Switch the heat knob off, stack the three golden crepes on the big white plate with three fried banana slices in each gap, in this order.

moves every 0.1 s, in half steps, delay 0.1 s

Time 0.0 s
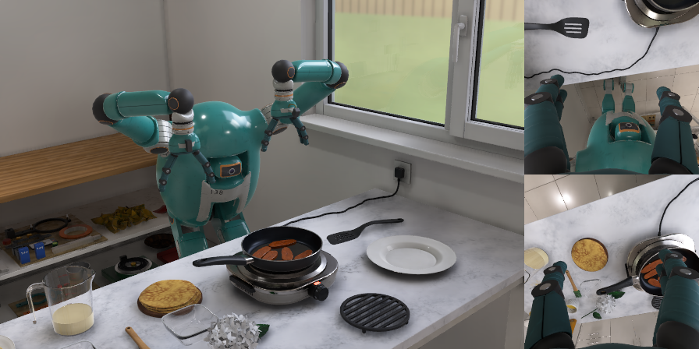C519 R445645665500600500589500545126t500425646i512574647m488574647e384600706 L518638730500600500411500454126t500575645i512426647m488426647e564593787

hold
B503499497
B512496488
B524491476
B536486465
B545482455
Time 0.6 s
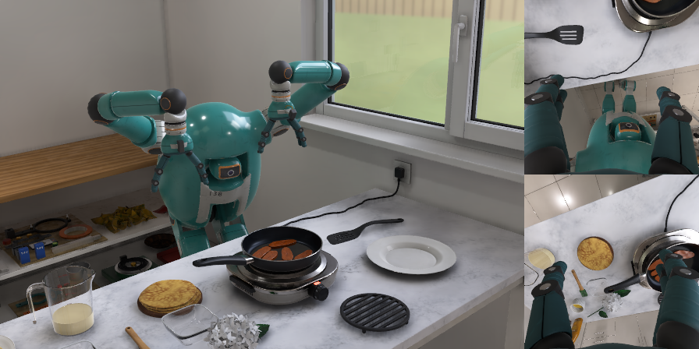C519 R436644656500600499592500539126t500425646i512574647m488574647e378600701 L513638717500600500408500460126t500575645i512426647m488426647e563593770

B553479447
B557477443
B559476441
B558476441
B556477443
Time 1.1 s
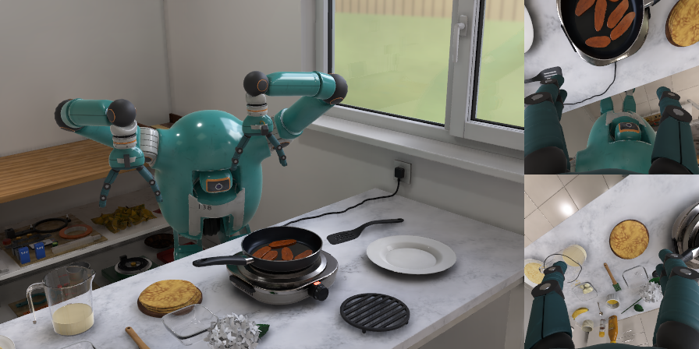C519 R404645629500600500598500519126t500425646i512574647m488574647e356600685 L491639672500600501402500480126t500575645i512426647m488426647e552593714

B551480448
B543483456
B534487466
B523491477
B510496489
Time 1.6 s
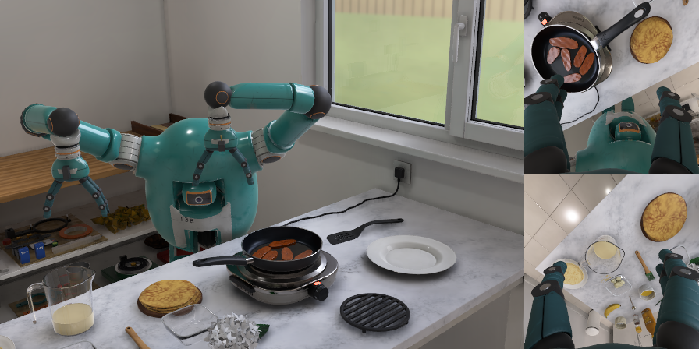C519 R377645614500600500600500504126t500425646i512574647m488574647e339600678 L470639644500600501400500495126t500575645i512426647m488426647e536593676

hold
hold
hold
hold
hold
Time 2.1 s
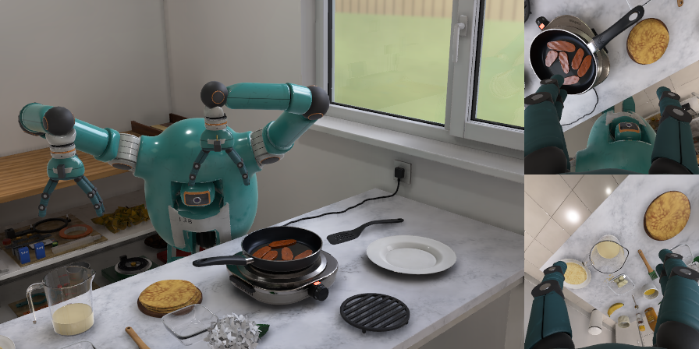C519 R377644615500600500600500504126t500425646i512574647m488574647e338600678 L470638644500600500400500496126t500575645i512426647m488426647e536593676

hold
hold
hold
hold
hold
hold
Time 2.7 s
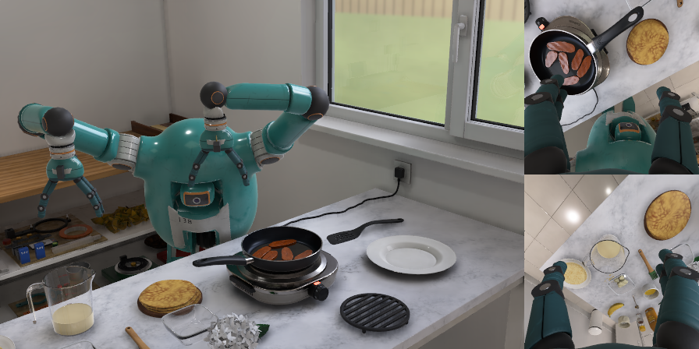C519 R376645615500600500600500504126t500425646i512574647m488574647e338600678 L470638644500600500400500496126t500575645i512426647m488426647e536593676

hold
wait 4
R500500500500478500500t500506500i500494500m500494500 L528514489499496503500t500494500i500506500m500506500
R500500500500450500500t500512500i500488500m500488500 L558526477496490508500t500488500i500512500m500512500
R502500499500422500500t500511500i500489500m500489500 L576534469495488510500t500488500i500511500m500511500
R502500499500402500500t500509499i500490499m500490499 L582536467495488510500t500490500i500511500m500511500
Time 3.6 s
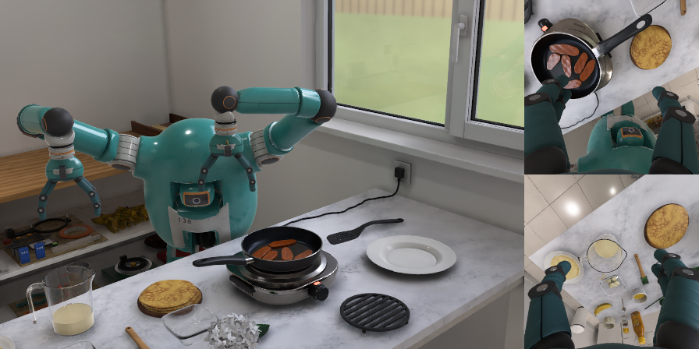C519 R377645615500600500593500537110t500436646i512563647m488563647e338601677 L480643640496600498401496490110t500564646i512437647m488437647e546598678

R500500500500392500500t500507500i500489500m500489500e499506496 L582538467495486510500t500493500i500511500m500511500
R498500501500390500500t500506500i500489500m500489500 L580538468495486510500t500495500i500511500m500511500
R500500500500390500500t500506500i500488500m500488500 L582538467493486511500t500495500i500511500m500511500e557530540
R500500500500390500500t500507499i500489497m500489497 L584538466493486511500t500494500i500511500m500511500e552528542
R500500500500390500500t500507500i500489493m500489493 L582538467495486510500t500493500i500511500m500511500
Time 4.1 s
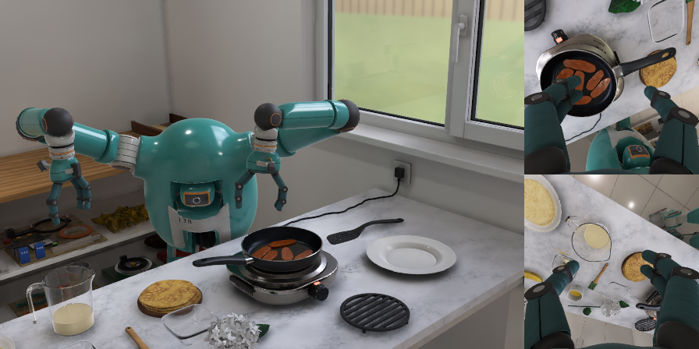C519 R377644615500600500518500598083t500446646i512546646m488546646e337603676 L502653631486599492404485478085t500555646i512453647m488453647e562607688

R500502500500390500500t500508500i500487487m500487487 L582538467495488510500t500492500i500511500m500511500
R500500500500390500500t500509498e497506499 L582538467495488510500t500491500i500505500m500505500
R500500500500390500500t500509494i500496493m500496493 L582538469494486508500t500491500i500505500m500505500
R502498499498390501500t500509490i500498495m500498495 L582540469492486509500t500491500i500504500m500504500
R500500500498390501500t500509488i500499497m500499497 L581542470493486511500t500491500
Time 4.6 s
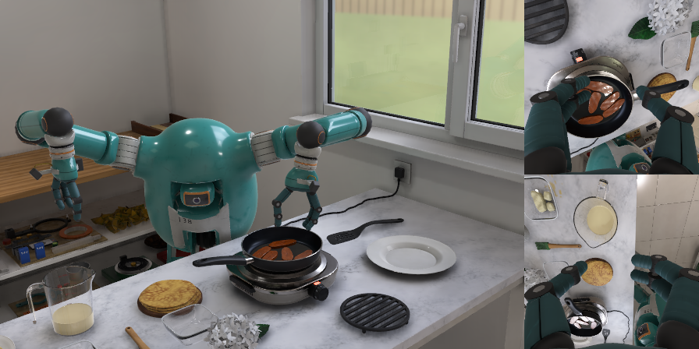C519 R376645615500600500425500566056t500460640i512533632m488533632e336606675 L524664622479596485409475467062t500542646i512463647m488463647e571615697

R500500500500390500500t500504494e499504498 L575550473494488513500t500490498i500511498m500511498
R500500500500390500500t500502496 L567558480492490513500t500498500i500501500m500501500
R502500499500390500500t500502497 L552562492490492514500t500499500
R500502500501390502500t500502500i500498499m500498499 L539562502490494514500t500501500
R500500500501390502500t500505501i500495499m500495499 L524564509490496514500
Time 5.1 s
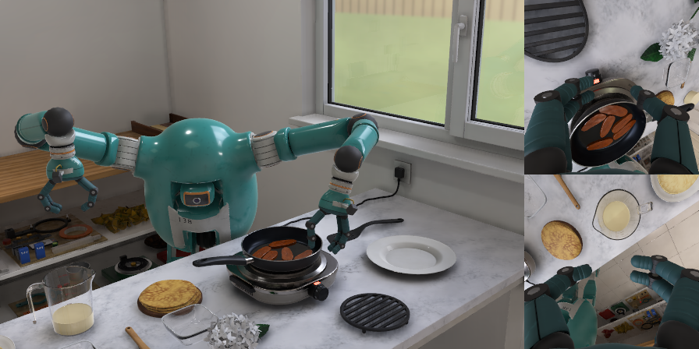C519 R376645615500600500404500471048t500466631i512532631m488532631e336609674 L540679618468592475416461462052t500536646i512466647m488466647e577621705

R500500500500390500500t500501498i500501500m500501500e499504498 L515566514489498512500
R500500500500390500500 L510568518489500512500
R498500501500394500500i500503501m500503501 L506566519490500514500
R500500500500412500500 L506564519490500514500
R500500500500438500500 L506560517491500511500
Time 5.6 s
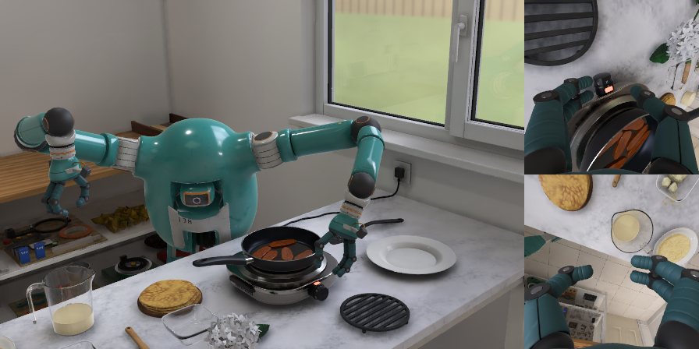C519 R376645615500600499469499405048t500467629i512532631m488532631e336611673 L543697622458584467422447466053t500536645i512466647m488466647e580625712

R500500500500466500500 L506538511494498506500
hold
L500500500
hold
L497502499
L489516493
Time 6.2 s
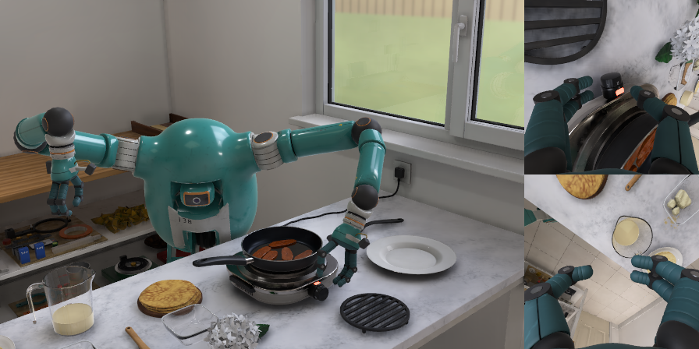C519 R376645615500600499484499401048t500467629i512532631m488532631e336611673 L543702624456582464424444467053t500536645i512466647m488466647e580626713

L481530485500502500500
L480536483e491506467
Re503492501 L482534485
L485526486
L489522491
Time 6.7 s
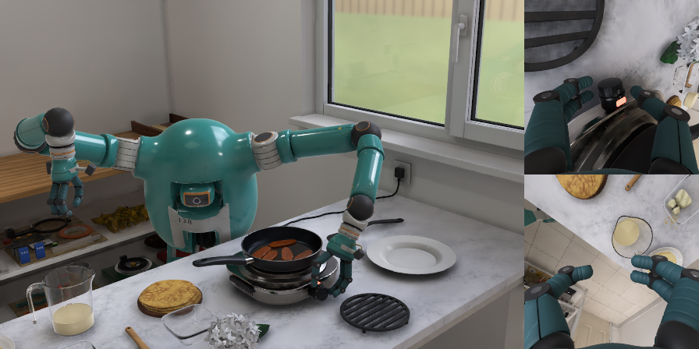C519 R376645615500600499483499401048t500467629i512532631m488532631e336610673 L539710620455582464424444468053t500536645i512466647m488466647e579628706

L492514496
hold
hold
Lt500496501i500505500m500505500
Lt500488501i500513500m500512500
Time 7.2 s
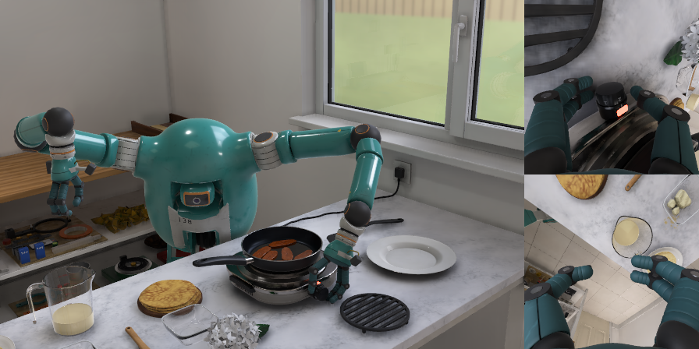C519 R376645615500600499483499401048t500467629i512532631m488532631e336610673 L537712619455582464424444468051t500535645i512466647m488466647e578629704

Lt500488500m500513500
Lt500494500i500504500m500504500
Lt500497499i500501499m500503499
Lt500493497i500503498m500507497
Lt500490496i500507498m500510497
Lm500510497
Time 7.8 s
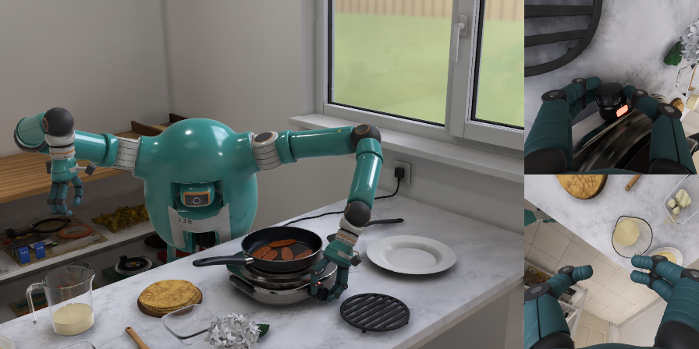C519 R376645615500600499483499401048t500467629i512532631m488532631e336610673 L537712619455582464424444468032t500525645i512479645m488473647e578629704

Lt500490497i500506499m500513497
hold
Lt500490497i500503499
Lm500514496
L501500502503500497500
L499498503508500491500
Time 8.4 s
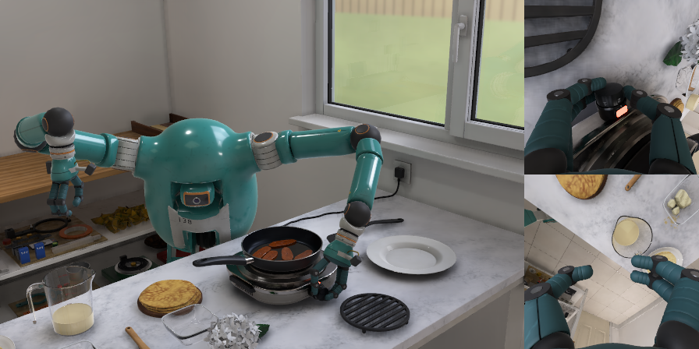C519 R376645615500600499483499401048t500467629i512532631m488532631e336610673 L537712619455582464424444468028t500524645i512485644m488473647e578629704

L498498501513500487500
L498498501515500482500
L496498501518500477500
L496498499521500474500
L496500499523500474500
